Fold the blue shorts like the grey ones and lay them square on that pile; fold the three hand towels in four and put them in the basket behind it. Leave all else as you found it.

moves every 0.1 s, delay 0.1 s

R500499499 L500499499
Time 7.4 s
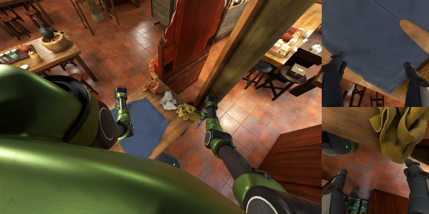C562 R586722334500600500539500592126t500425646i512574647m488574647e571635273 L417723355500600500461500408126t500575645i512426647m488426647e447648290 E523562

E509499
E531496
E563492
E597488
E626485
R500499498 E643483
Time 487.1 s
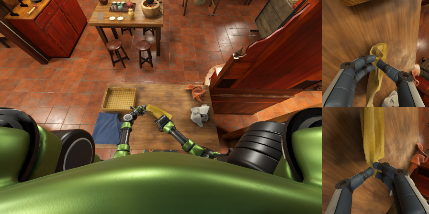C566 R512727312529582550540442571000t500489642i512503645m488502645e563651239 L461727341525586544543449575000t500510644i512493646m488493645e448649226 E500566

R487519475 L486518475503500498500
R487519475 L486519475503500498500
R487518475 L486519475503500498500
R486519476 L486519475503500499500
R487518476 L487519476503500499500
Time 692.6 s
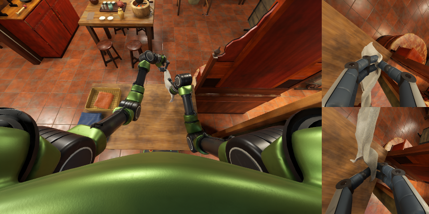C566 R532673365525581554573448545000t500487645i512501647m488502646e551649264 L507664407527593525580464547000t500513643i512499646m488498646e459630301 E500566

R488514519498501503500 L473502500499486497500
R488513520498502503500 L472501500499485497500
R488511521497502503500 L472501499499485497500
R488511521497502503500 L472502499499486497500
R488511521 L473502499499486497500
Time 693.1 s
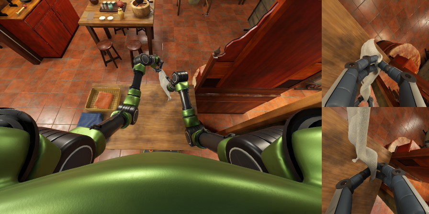C566 R528679374523583550576452545000t500487645i512501647m488502646e549647271 L496665408526592529568462563000t500513643i512499646m488498646e455634297 E500566

R488511521498502503500 L472502500499486497500
R488510521 L472502500499486497500
R488510520498502503500 L473502500499486497500
R490509517498501502500 L477501500500488498500
R492507513498501502500 L482500499500491499500
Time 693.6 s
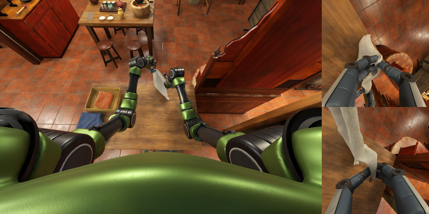C566 R522684383521586547579456544000t500487645i512501647m488502646e546643282 L483666408524592532551460576000t500513643i512499645m488498646e451638292 E500566

R495504507 L489500499500495499500
L495499499500497500500
hold
hold
hold
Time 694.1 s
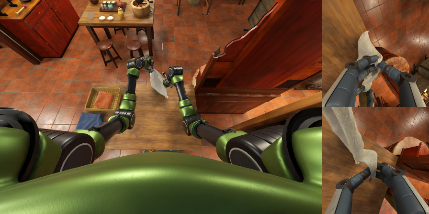C566 R521685385521587546579458544000t500487645i512501647m488502646e545641285 L481667408522592533547460579000t500513643i512499645m488498646e451638291 E500566

hold
hold
hold
hold
hold
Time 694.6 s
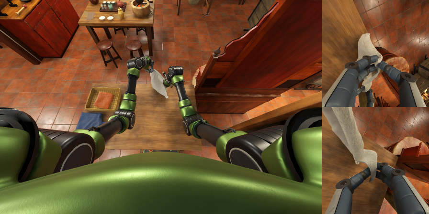C566 R521685385521587546579458544000t500487645i512501647m488502646e545641285 L481667408522592533547460579000t500513643i512499645m488498646e451638291 E500566

hold
hold
hold
hold
hold
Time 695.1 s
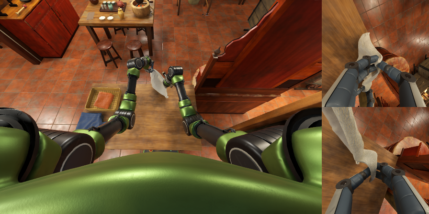C566 R521685385521587546579458544000t500487645i512501647m488502646e545642285 L481667408522592533547460579000t500513643i512499645m488498646e451638291 E500566

hold
hold
hold
hold
hold
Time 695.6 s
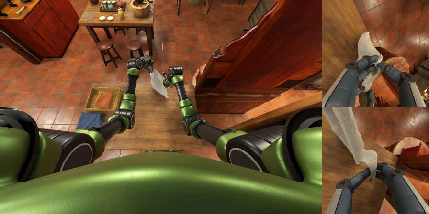C566 R521685385521587546579458544000t500487645i512501647m488502646e545642285 L481667408522592533547460579000t500513643i512499645m488498646e451638291 E500566

hold
R498502494 L497503494
R495506489499501501500 L494507488
R490511481498502501500 L489513479500499500500
R487514475497502501500 L486516473501498500500
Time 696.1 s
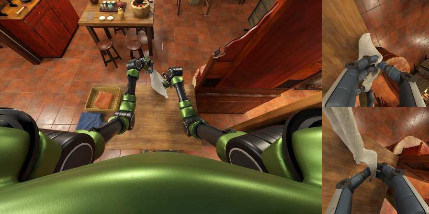C566 R520687383521587545580458544000t500487645i512501647m488502646e545642283 L480668406522592533547460579000t500513643i512499645m488498646e450639289 E500566

R485516470497502501500 L483519470501497500500
R484517469497502501500 L483521469
R485518469497503502500 L483523469500498500500
R485519470 L484524470
R486519471498503502500 L483524471
